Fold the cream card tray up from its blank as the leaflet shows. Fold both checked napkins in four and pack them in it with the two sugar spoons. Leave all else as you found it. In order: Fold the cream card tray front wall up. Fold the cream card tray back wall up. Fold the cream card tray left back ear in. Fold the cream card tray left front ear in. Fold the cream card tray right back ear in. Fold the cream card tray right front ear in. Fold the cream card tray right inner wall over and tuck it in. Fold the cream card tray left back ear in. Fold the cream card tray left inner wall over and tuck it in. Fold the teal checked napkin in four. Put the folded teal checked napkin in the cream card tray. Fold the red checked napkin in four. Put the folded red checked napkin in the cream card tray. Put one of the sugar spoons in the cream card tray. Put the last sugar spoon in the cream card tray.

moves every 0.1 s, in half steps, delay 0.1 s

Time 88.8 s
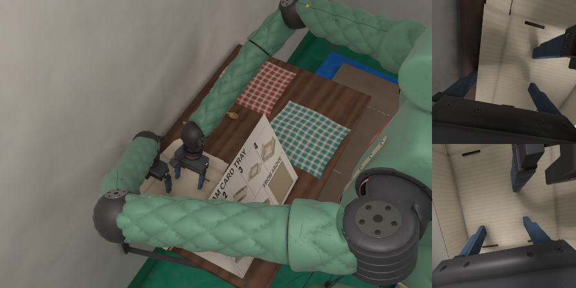C554 R485886482488597477412500547080e574759558 L457882479502600498585497448110e461752377

L520488491e502506503
L515496494499502496500
hold
hold
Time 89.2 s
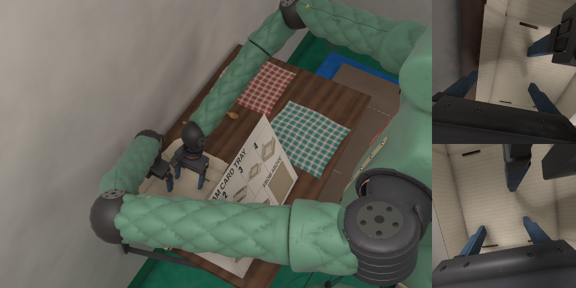C554 R485886482488597477412500547080e574760558 L458880479502600499585498448110e460751376

L519494492
L524486489
L527484486
L518484488
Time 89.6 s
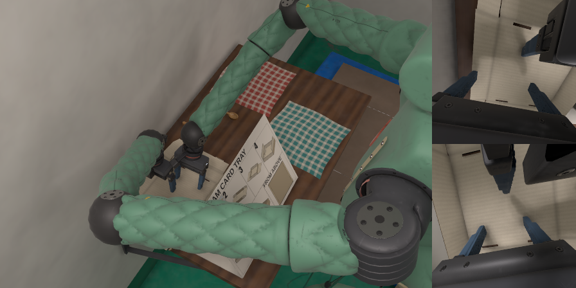C554 R485885482488597477412500547080e574760558 L462878477503600498585496447110e459750374

L517488486
L519494485
L517496486
L520498486
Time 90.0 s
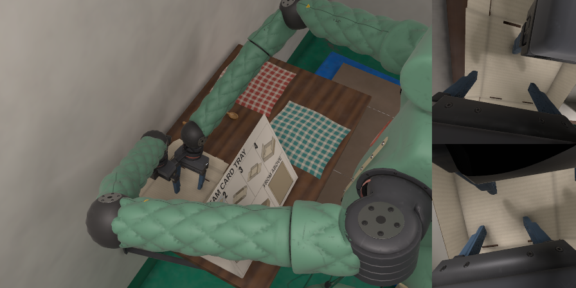C554 R485886482488597477412500547080e574760558 L465876475504600498585496447110e459749372

L520500486
L520504486e503506505
L518506488
L516508489
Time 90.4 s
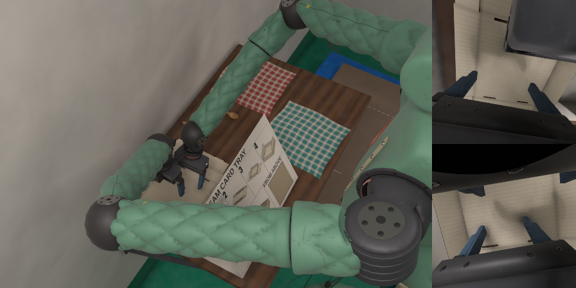C554 R485885482488597477412500548080e574760558 L469877472504600498585496447110e458748371

L515512490
L513512491
L510510490
L509508492
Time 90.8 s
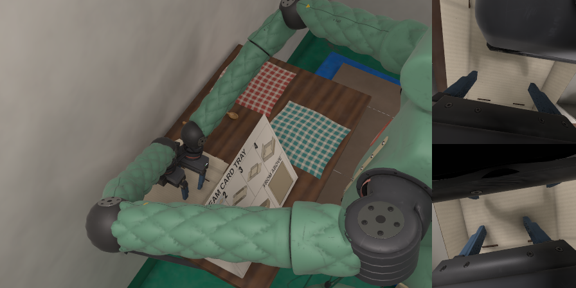C554 R485886482488597477412500548080e574760558 L472880471504600498585496447110e459750370

L505506494
L505504497
L503502498
hold
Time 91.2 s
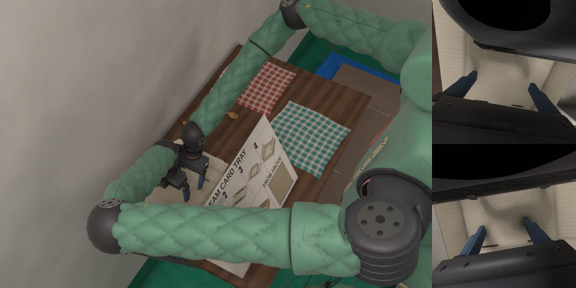C554 R485886482488597477412500548080e574760558 L472882470504600498585496447110e459751370

hold
L501498497
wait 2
L497490499
L492484503
L486478507
